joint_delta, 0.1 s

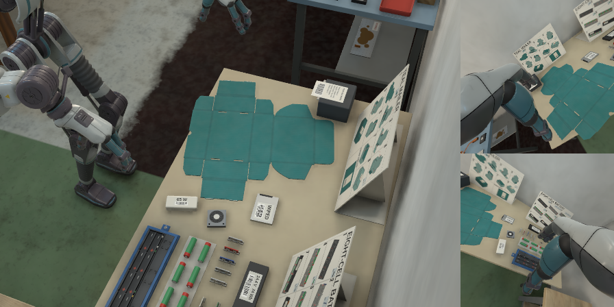R joints 26 93 3 113 80 -63 27, 616 -525 1174, 1 0 -100, 100 0 1, 119, tips 21 -14 152, 30 130 154, 6 130 155. L joints 86 35 -50 120 46 -107 60, 672 82 1170, 1 0 -100, -100 0 -1, 119, tips 22 14 152, 30 -130 154, 6 -130 154. Torso joints 503. Base. Camera 1345 -1198 2352, -28 54 -79, 90 43 -3

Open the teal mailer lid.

R482504512501499504503500i500500500m500500500 L492496512500498494495500 T499 B500500500
